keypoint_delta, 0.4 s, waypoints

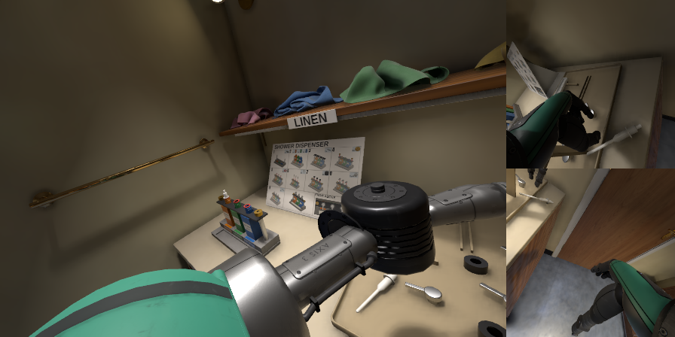R 371 346 -166, 0 100 0, 91 0 41, 96, tips 15 -12 123, 21 106 124, 4 106 125, -13 107 122, -28 104 102. L 463 369 261, -1 100 -2, 2 -2 -100, 15, tips 15 -26 124, 15 -68 126, 6 -44 74, -10 -40 66, -21 -39 59. Base. Head 67 9. Camera 439, -8 27 96, 96 27 0

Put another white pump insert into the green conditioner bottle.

R499500500499500500499500499 L523506468501500504502500495t500500500i500500500m500500500r500500500l500500500 B500500501 E500500
